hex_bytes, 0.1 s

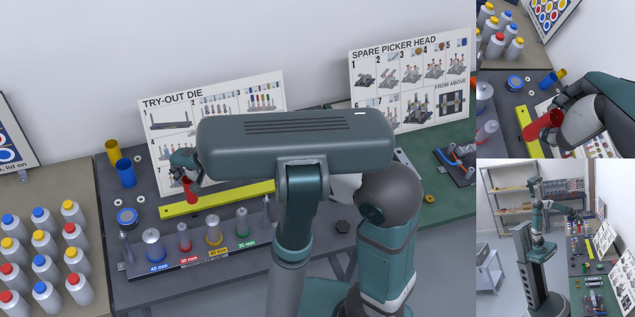R -133 924 684, 0 100 1, -77 0 64, 25, tips 15 27 124, 21 67 125, 4 67 125. Base. Camera 1166, -1 77 63, 100 1 0

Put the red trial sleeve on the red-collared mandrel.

8DC7BF84C7FF80478EE56800800800800800800800800800800800800
